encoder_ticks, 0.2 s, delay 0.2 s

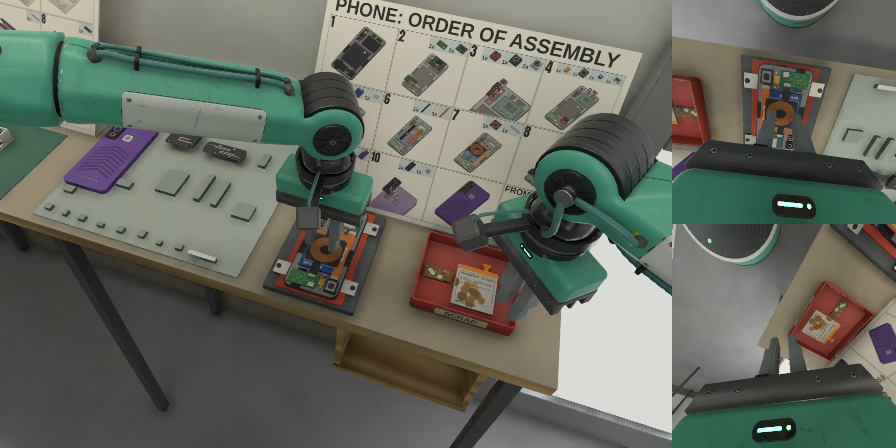R joints 127 82 -112 129 -77 98 -66, 400 -393 110, 0 0 -100, 92 39 0, 13. L joints 107 -7 -106 78 111 -77 61, 529 -175 48, 0 0 -100, 34 94 0, 24. Torso joints 528. Camera 97 -178 594, 64 -2 -77, 2 -100 5
3496,2983,772,3516,1170,3168,1294,13,3269,1968,845,2939,3312,1176,2739,24,528

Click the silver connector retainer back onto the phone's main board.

3495,2982,771,3516,1170,3167,1294,13,3270,2020,867,2991,3293,1157,2583,15,528
